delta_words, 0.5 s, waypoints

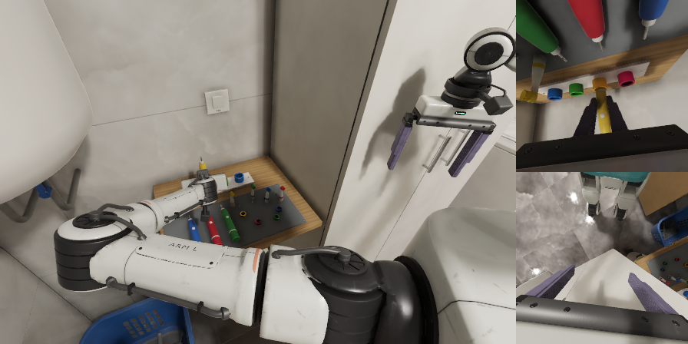R 395 361 452, 0 100 0, -98 0 21, 128. L -193 566 644, -21 55 81, -97 0 -25, 24. Base. Camera 631, 0 64 77, 100 0 0

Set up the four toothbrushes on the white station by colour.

R right 0 L right 0 open 15 B500500500
